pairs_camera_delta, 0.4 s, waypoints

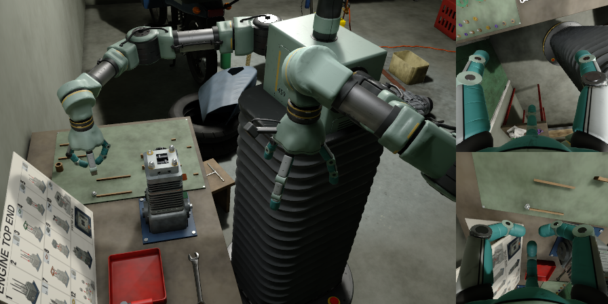R -391 44 1268, -2 77 64, 99 10 -9, 25, tips 0 -20 132, 18 10 132, -18 10 133. L 127 50 868, -3 77 64, -51 -56 65, 142, tips 0 82 147, 71 -41 147, -71 -41 147. Base. Camera 971, 3 -77 -63

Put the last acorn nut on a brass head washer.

R: position x=-19 y=+91 z=+80 rotation rx=+0.0 ry=+2.1 rz=+2.2 grip=+1 thumb thumb_x=+0 thumb_y=-1 thumb_z=+0 index index_x=+0 index_y=+1 index_z=+0 middle middle_x=-1 middle_y=+1 middle_z=+0 | L: position x=+0 y=+0 z=+0 | base forward=+0 left=+0 turn_left=+0.0
